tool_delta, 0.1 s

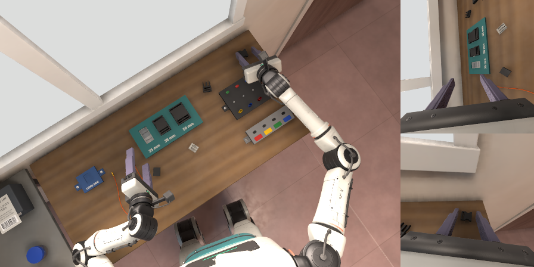R 175 1066 478, -28 64 71, 93 0 36, 53. L -207 972 61, -21 65 73, 44 73 -53, 78. Base. Camera 1902, 0 99 15, 100 0 0

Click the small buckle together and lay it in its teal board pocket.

R499500503 B500500500
